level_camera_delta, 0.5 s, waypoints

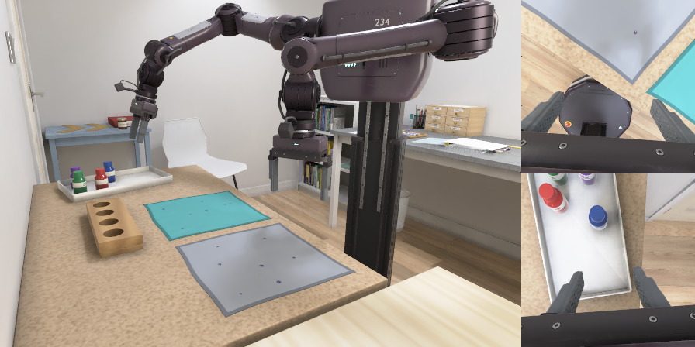R -412 196 1164, -26 95 -15, -61 -4 79, 62. L 85 243 749, 0 100 0, -86 0 50, 110. Base. Camera 335, 0 27 96, 100 0 0

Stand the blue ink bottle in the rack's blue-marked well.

R467501444486527517480 L500500500500500500500 B500500500
